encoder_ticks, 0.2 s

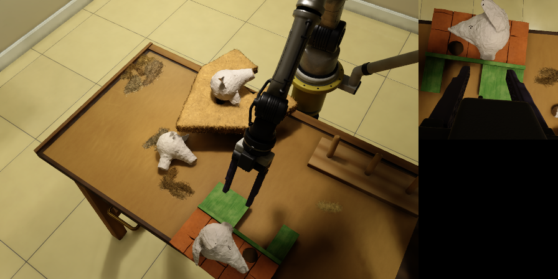R joints -5 9 36 88 -10 20 14, 520 31 166, 46 -2 -89, -2 -100 1, 53. Camera 872 216 983, -45 -33 -83, -56 83 -3
1992,2145,2460,3049,1939,2277,2207,53

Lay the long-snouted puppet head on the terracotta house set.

done
